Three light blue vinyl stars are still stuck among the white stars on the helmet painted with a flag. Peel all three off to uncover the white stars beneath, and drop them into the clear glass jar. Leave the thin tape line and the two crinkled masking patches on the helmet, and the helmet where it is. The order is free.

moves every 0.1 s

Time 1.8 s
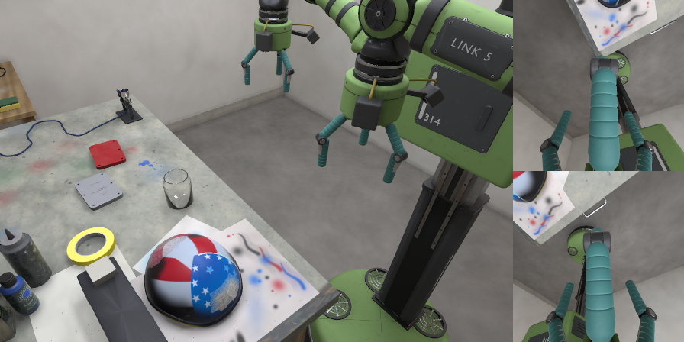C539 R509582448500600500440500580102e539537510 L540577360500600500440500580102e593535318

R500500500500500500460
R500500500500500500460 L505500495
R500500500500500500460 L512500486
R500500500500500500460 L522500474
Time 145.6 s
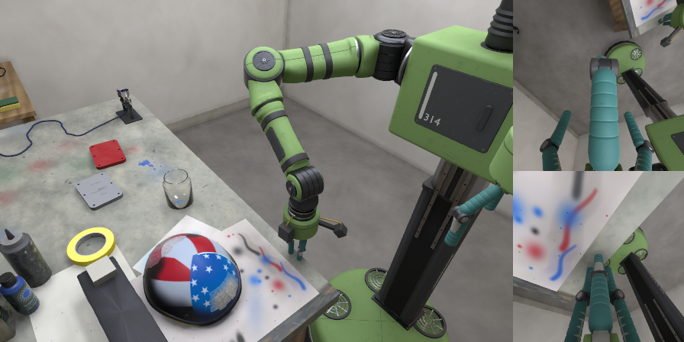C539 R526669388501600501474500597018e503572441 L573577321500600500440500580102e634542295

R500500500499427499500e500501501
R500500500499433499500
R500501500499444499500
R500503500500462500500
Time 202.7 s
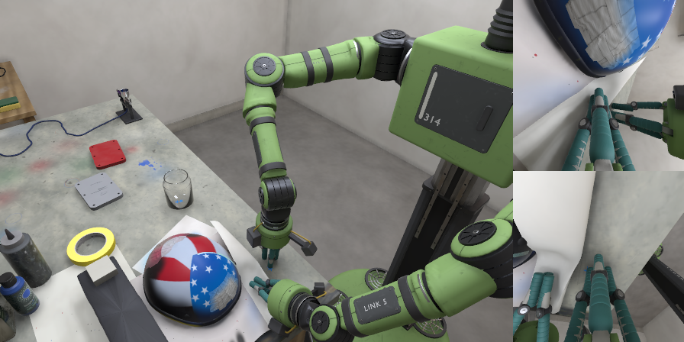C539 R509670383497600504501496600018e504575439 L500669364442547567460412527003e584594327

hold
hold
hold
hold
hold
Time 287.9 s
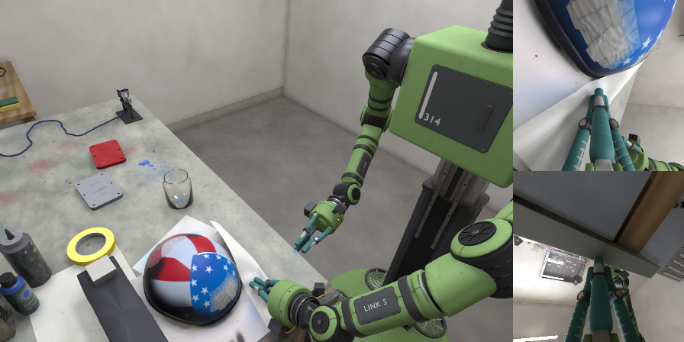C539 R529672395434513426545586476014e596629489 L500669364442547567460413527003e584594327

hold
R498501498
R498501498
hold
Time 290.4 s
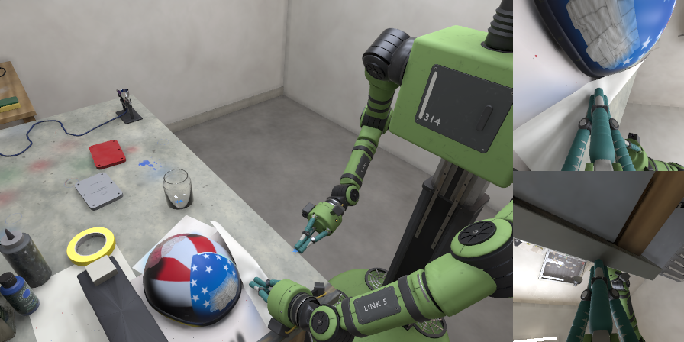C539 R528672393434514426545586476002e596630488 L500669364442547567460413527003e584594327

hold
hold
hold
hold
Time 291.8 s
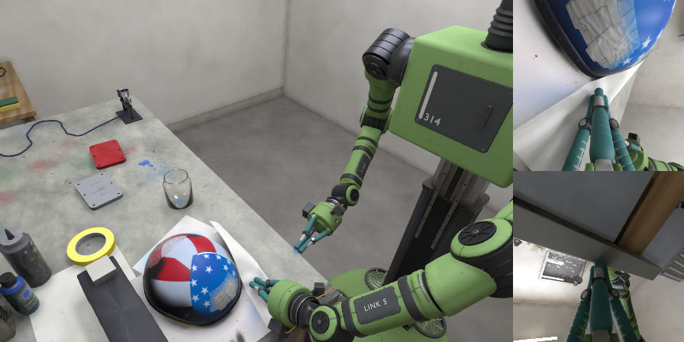C539 R528672393434514426545586476002e596630488 L500669364442547567460413527003e584594327

R500497500
R500496500
R500495500
R500496500
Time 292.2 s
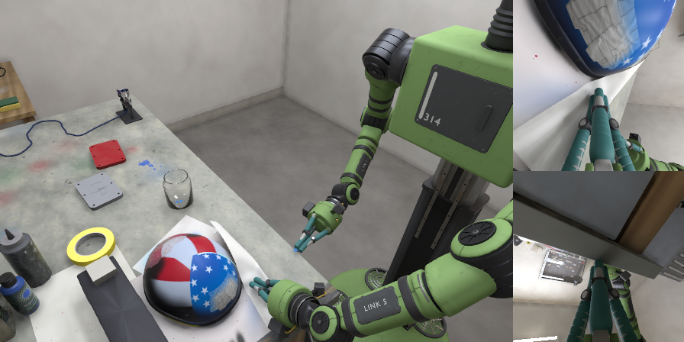C539 R528671393434514426545586476002e597629488 L500669364442547567460413527003e584594327

hold
hold
hold
hold
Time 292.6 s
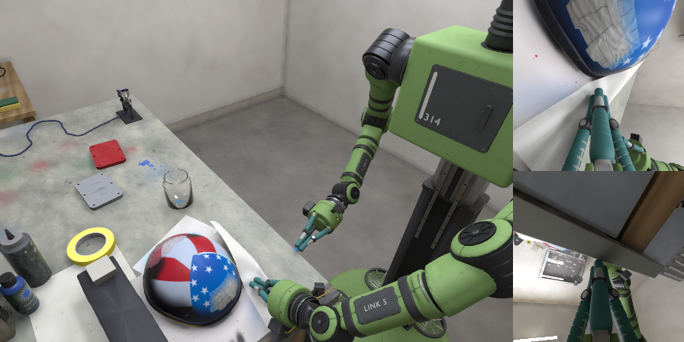C539 R528670393434514426545586476002e597629489 L500669364442547567460413527003e584594327

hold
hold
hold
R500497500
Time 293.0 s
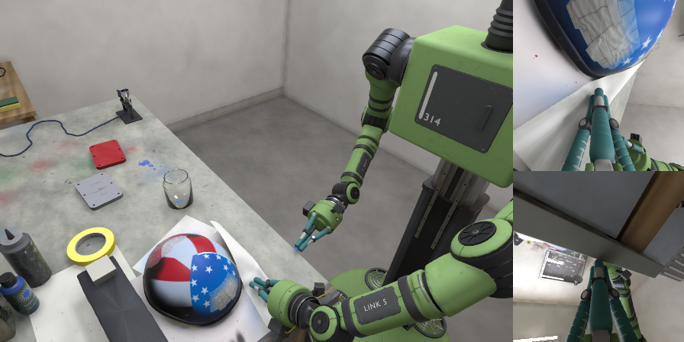C539 R528670393434514426545586476002e597629489 L500669364442547567460413527003e584594327

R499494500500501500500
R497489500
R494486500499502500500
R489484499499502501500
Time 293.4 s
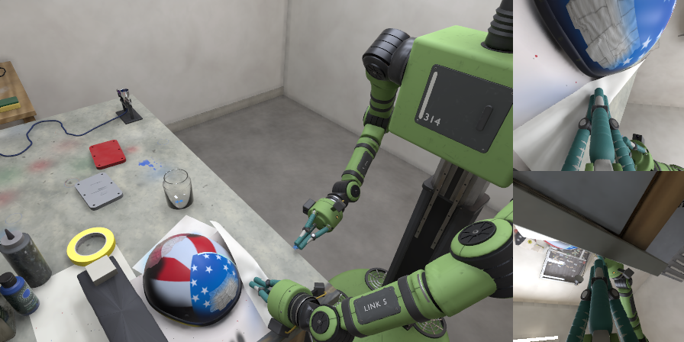C539 R528668393433514427545586475003e599629488 L500669364442547567460413527003e584594327

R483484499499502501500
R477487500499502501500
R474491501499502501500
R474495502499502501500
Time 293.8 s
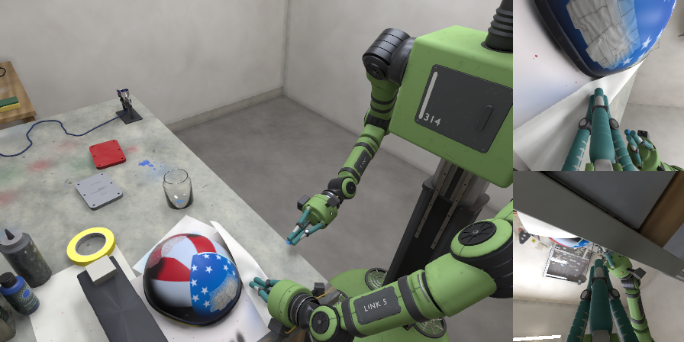C539 R523664393432512428544586473003e599630487 L500669364442547567460413527003e584594327

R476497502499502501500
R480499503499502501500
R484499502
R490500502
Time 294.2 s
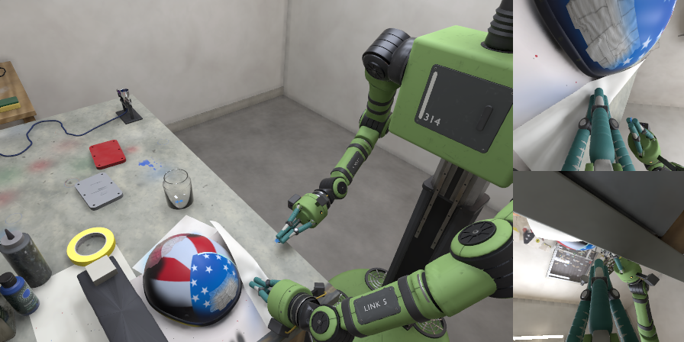C539 R515663394430511429542586472003e595631486 L500669364442547567460413527003e584594327

hold
R497500500
hold
R499500500
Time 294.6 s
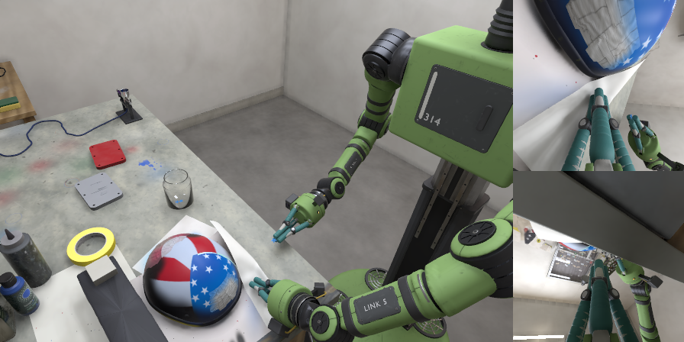C539 R514663394430510429542586471002e594632486 L500669364442547567460413527003e584594327

hold
hold
hold
hold
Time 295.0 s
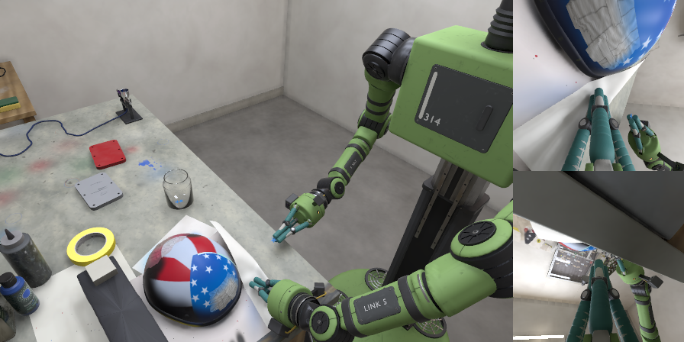C539 R514663394430510429542586471002e594632486 L500669364442547567460413527003e584594327

hold
R498500502500501500500
R495500505
R489499511500502499500
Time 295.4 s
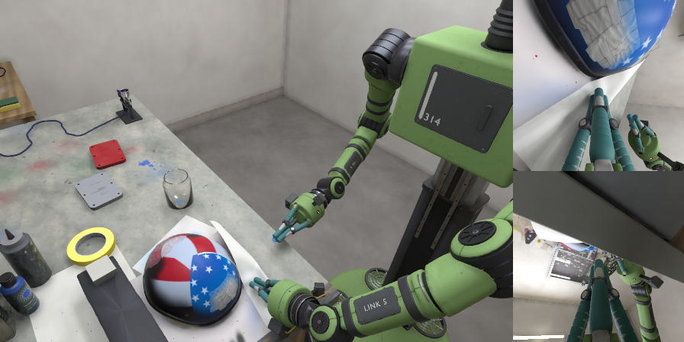C539 R514663395430510429542586471002e594632486 L500669364442547567460413527003e584594327

R483498517500503499500
R475496524501504498500
R470494530501505498500
R466491535502505498500
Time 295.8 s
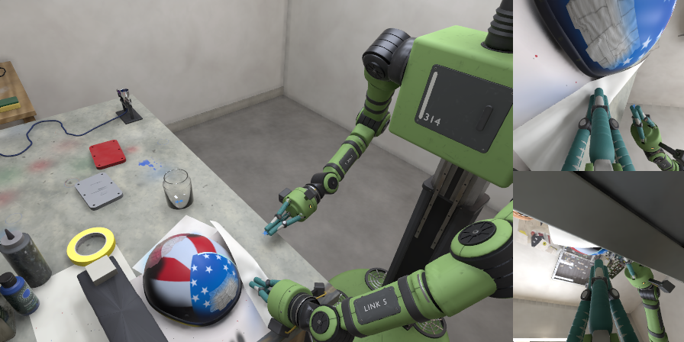C539 R509662400428511432542586470002e593631488 L500669364442547567460413527003e584594327

R466489538501506498500
R466488539501506498500
R466486538501506498500
R466484538502506498500
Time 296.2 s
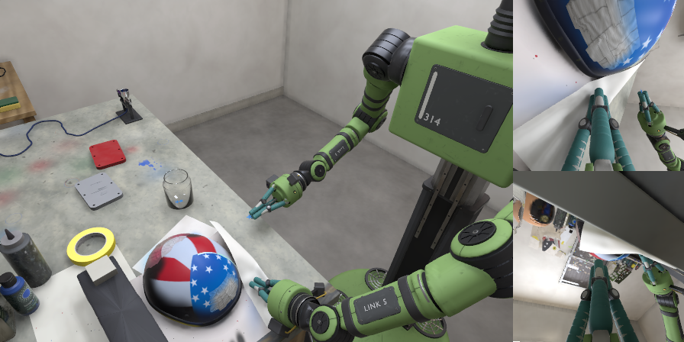C539 R497658412424514436542585469002e591629492 L500669364442547567460413527003e584594327

R466483537502506499500
R466482537501506498500
R466480536501506499500
R466479535501506498500
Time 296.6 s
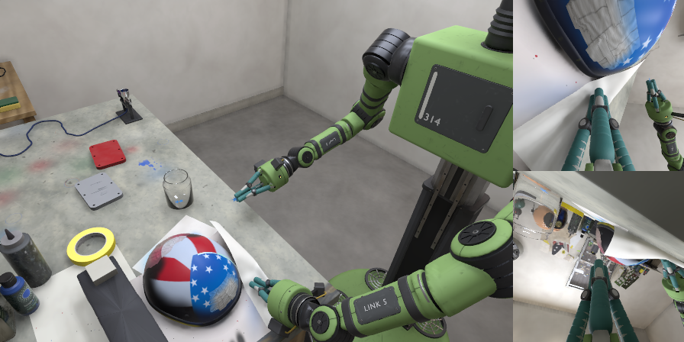C539 R487653423421517441542585468002e589628494 L500669364442547567460413527003e584594327

R466478533501506498500
R465477532502506498500
R464476530501506498500
R462476528502506498500
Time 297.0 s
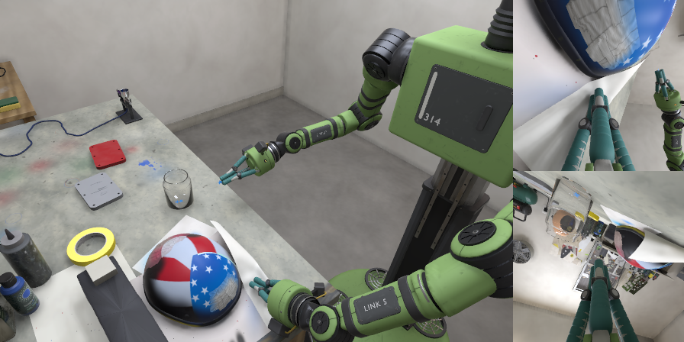C539 R478647432418519446542585467002e587629493 L500669364442547567460413527003e584594327

R460477525501506498500e477509490
R457480520502506498500e471510487
R454484515501507498500e465510483
R452491506501506498500e462512477
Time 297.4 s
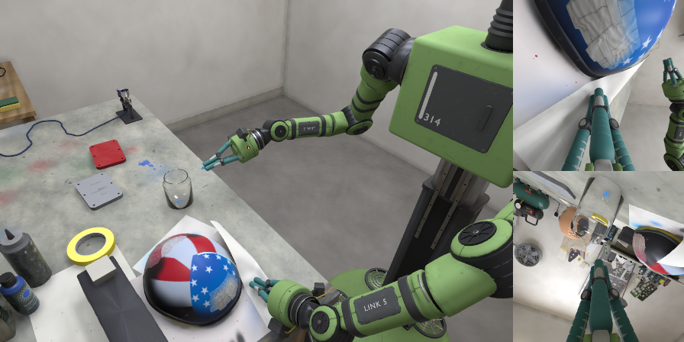C539 R464639440415522452541584465002e579632490 L500669364442547567460413527003e584594327

R453498498501506498500e461512472
R459503493501505499500
R467506490501504499500
R476507491501503499500
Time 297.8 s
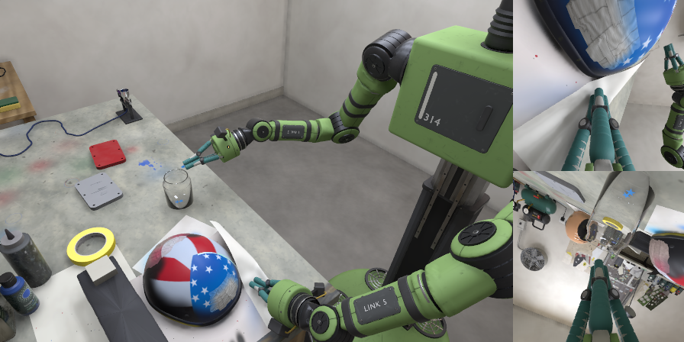C539 R452639440413523456541584464002e567635482 L500669364442547567460413527003e584594327

R484506492501502499500
R490504495
hold
hold
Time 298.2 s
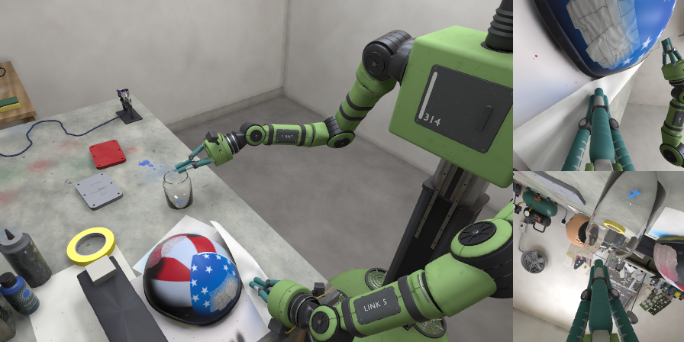C539 R447641437412524458540584464002e564636478 L500669364442547567460413527003e584594327

hold
hold
hold
R499501499502501496500
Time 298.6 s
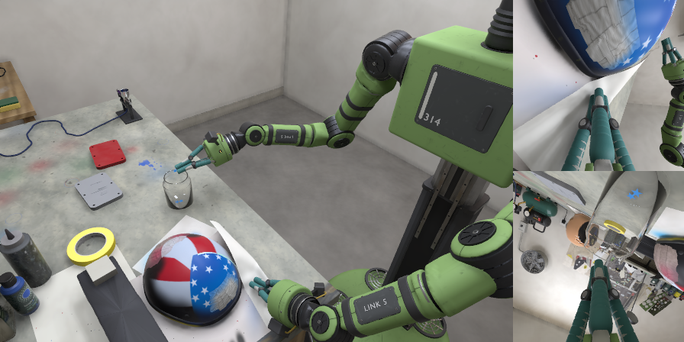C539 R446641437412524458540584464002e564636478 L500669364442547567460413527003e584594327

R499502499504501492500
R498502498506502486500
R498503498508502482500
R497503498509502480500
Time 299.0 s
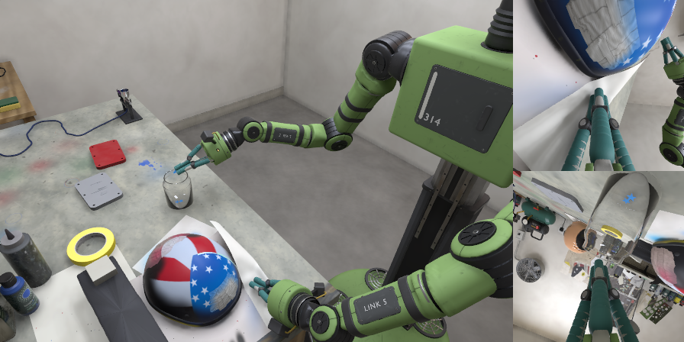C539 R446641437415536461549581467002e561636474 L500669364442547567460413527003e584594327

R498504499509502480500
R498503499508502482500
R498502500507502485500
hold
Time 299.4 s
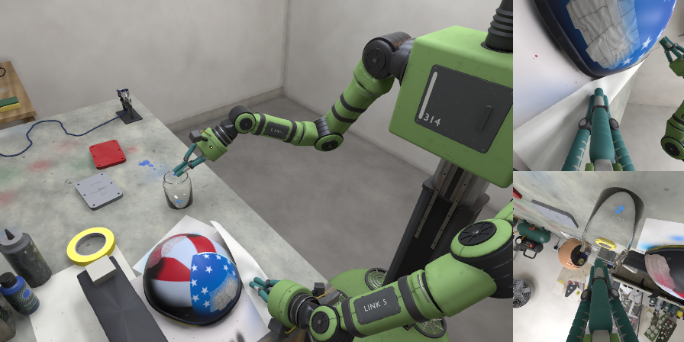C539 R445642436423555467563572473002e553634473 L500669364442547567460413527003e584594327

R499501501503500495510
R500501500
hold
hold
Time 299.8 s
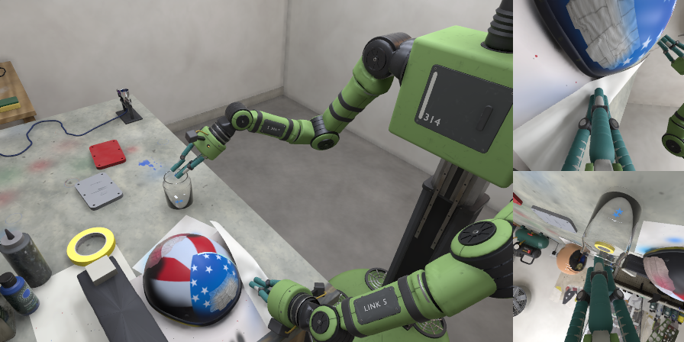C539 R445642436426559468566570474016e551634473 L500669364442547567460413527003e584594327

hold
hold
hold
hold
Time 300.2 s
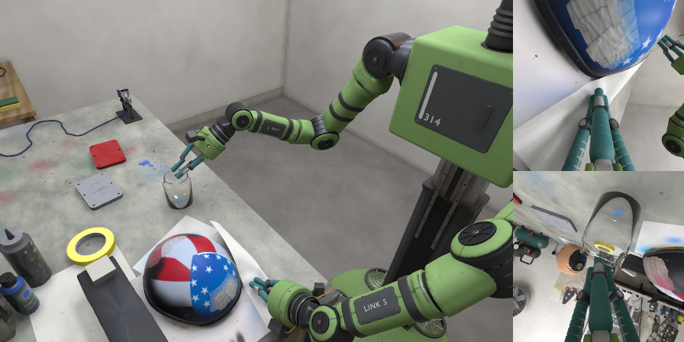C539 R445642436426559468566570474016e551633473 L500669364442547567460413527003e584594327

hold
hold
hold
hold
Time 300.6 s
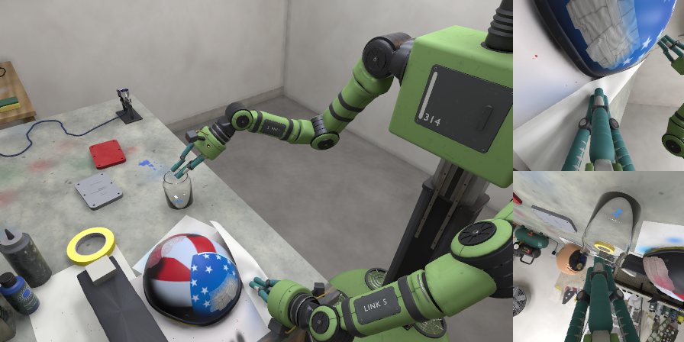C539 R445642436426559468566570474016e551633473 L500669364442547567460413527003e584594327

hold
hold
hold
hold
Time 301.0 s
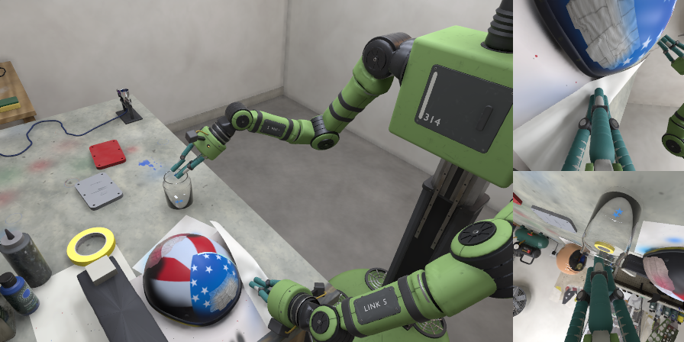C539 R445642436426559468566570474016e551633473 L500669364442547567460413527003e584594327

hold
hold
hold
hold
hold
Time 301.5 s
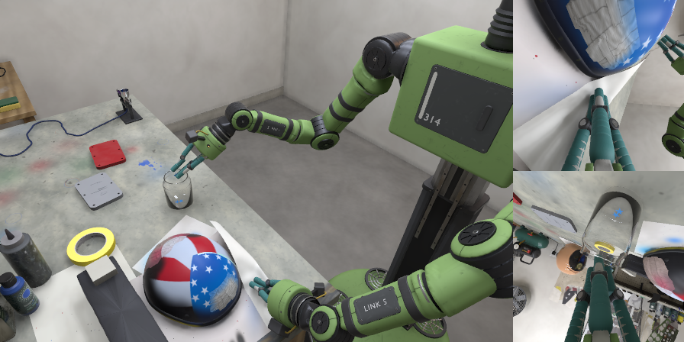C539 R445642436426559468566570474016e551633473 L500669364442547567460413527003e584594327

hold
hold
hold
hold
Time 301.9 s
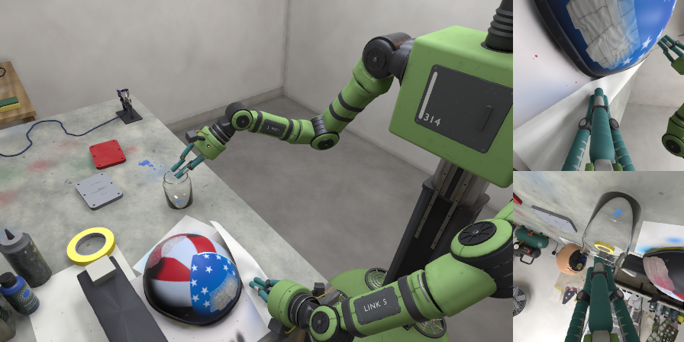C539 R445642436426559468566570474016e551633473 L500669364442547567460413527003e584594327

hold
hold
hold
hold
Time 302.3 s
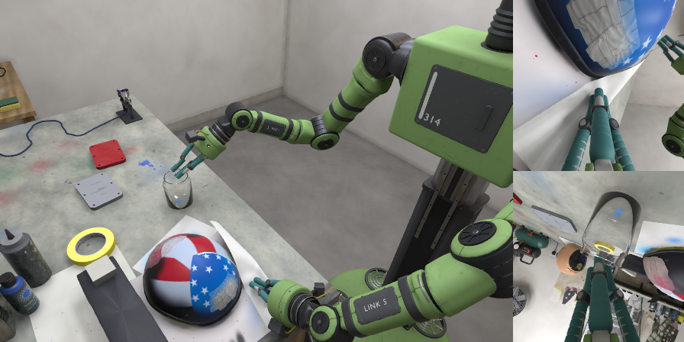C539 R445642436426559468566570474016e551633473 L500669364442547567460413527003e584594327

hold
hold
hold
hold
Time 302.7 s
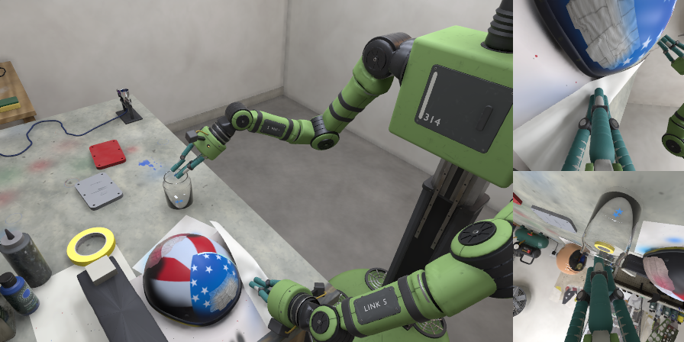C539 R445642436426559468566570474016e551633473 L500669364442547567460413527003e584594327

hold
hold
hold
hold
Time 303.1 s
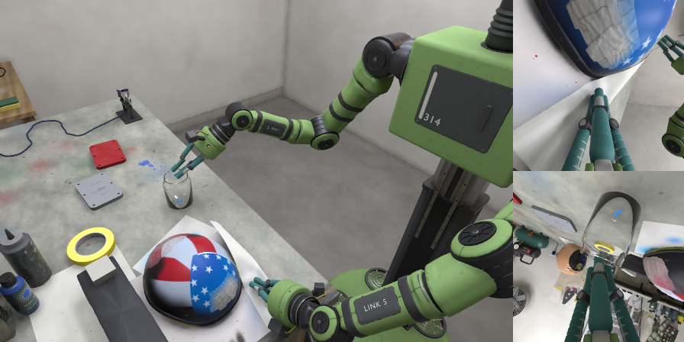C539 R445642436426559468566570474016e551633473 L500669364442547567460413527003e584594327

hold
hold
hold
hold
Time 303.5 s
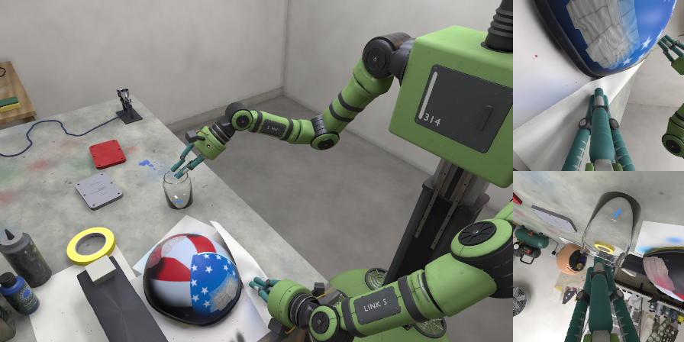C539 R445642436426559468566570474016e551633473 L500669364442547567460413527003e584594327

hold
hold
hold
hold
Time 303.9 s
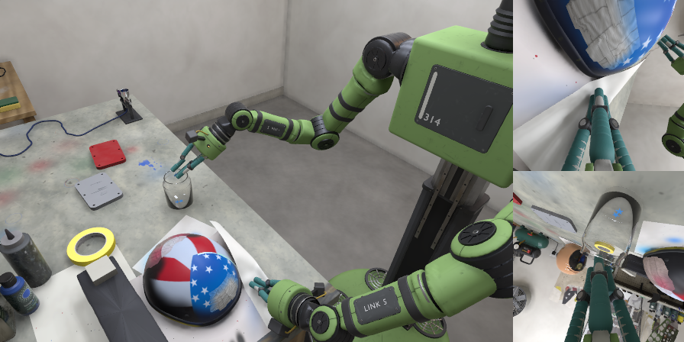C539 R445642436426559468566570474016e551633473 L500669364442547567460413527003e584594327

hold
R498498499
R496496498
R491494495
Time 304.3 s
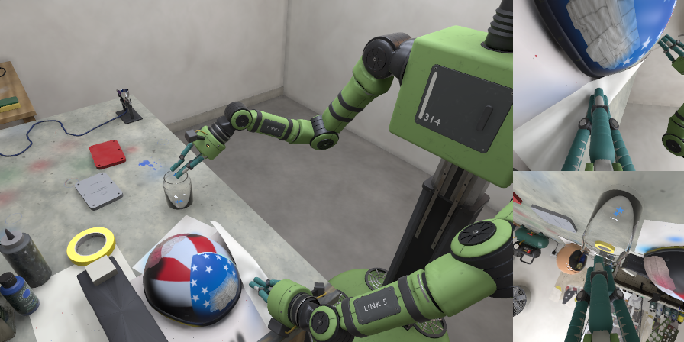C539 R445642436426559468566570474016e550633473 L500669364442547567460413527003e584594327

R488495494
R486496493
R486499493
R488500493
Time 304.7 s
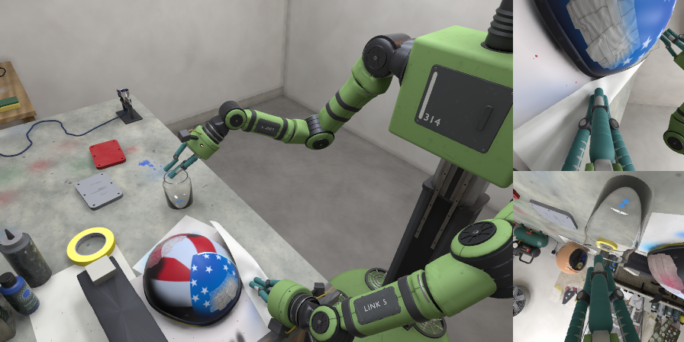C539 R441641434426559468567570474016e546632471 L500669364442547567460413527003e584594327

R491502495
hold
hold
hold
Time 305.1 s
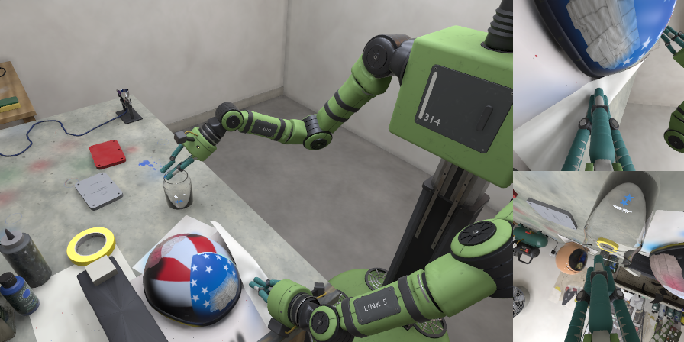C539 R439641433426559468566570474016e545631470 L500669364442547567460413527003e584594327

hold
hold
hold
hold
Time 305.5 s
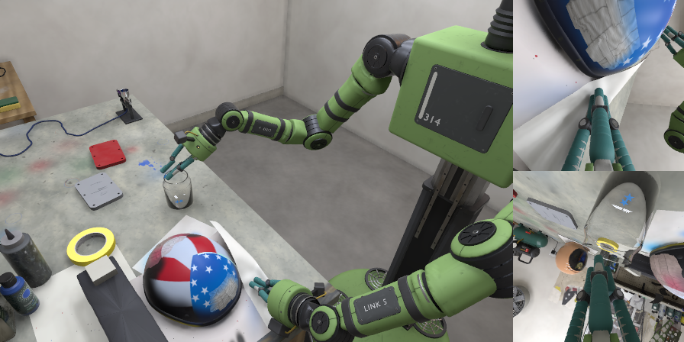C539 R439641433426559468566570474016e545631470 L500669364442547567460413527003e584594327

hold
hold
hold
hold
hold
